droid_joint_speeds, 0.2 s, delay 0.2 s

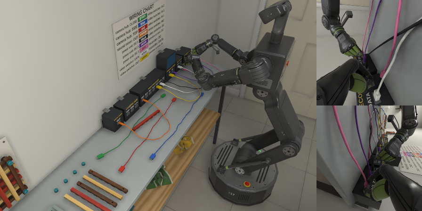R joints 33 22 5 71 67 -73 -123, 640 -294 892, 79 4 -61, -4 100 1, 5, tips 15 33 124, 16 60 126, 7 46 63, -10 43 56, -22 42 51. L joints 59 1 -68 62 43 -32 -52, 639 -135 891, 78 -5 -63, 6 100 -1, 0, tips 14 -42 123, 17 -53 125, 6 -44 68, -10 -42 60, -22 -40 55. Torso joints 431. Base. Camera -129 1506 1911, 41 -67 -62, -86 -51 -1

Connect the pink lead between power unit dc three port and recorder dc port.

[0.01, 0.00, 0.00, -0.01, 0.00, 0.00, 0.00, 0.89, 0.000, 0.007, -0.001, 0.000, 0.000, 0.000, 0.000, 0.008, 0.003, 0.000, -0.003, 0.015, -0.001, -0.005, 0.013, 0.00, 0.00, 0.00, 0.00, 0.00, 0.00, 0.00, 1.00, 0.000, 0.000, 0.000, 0.000, 0.000, 0.000, 0.000, 0.000, 0.000, 0.000, 0.000, 0.000, 0.000, 0.000, 0.000, 0.000, 0.000, 0.000, 0.00]
